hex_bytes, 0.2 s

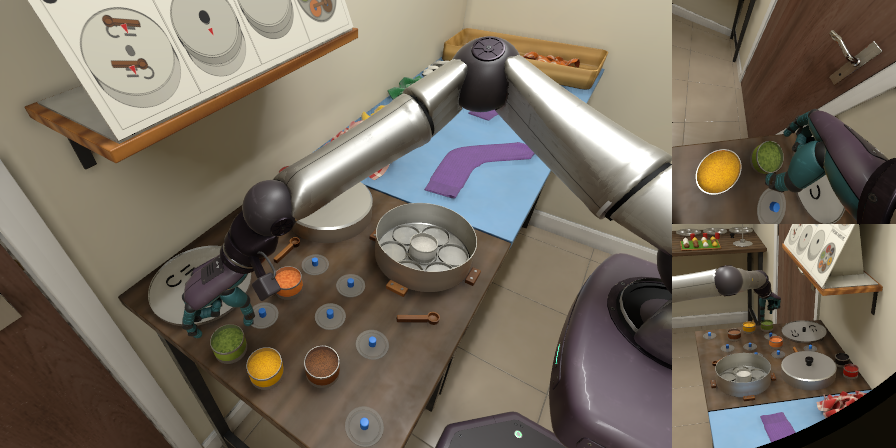R -200 551 366, 1 100 0, -96 1 -28, 45, tips 16 6 124, 15 87 125, 6 44 74, -10 40 66, -21 39 60. Base. Camera 1465, -2 67 74, 100 3 0

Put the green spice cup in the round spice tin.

80A8058CA800800800891800800800800800800800800800800800800800800800800800800
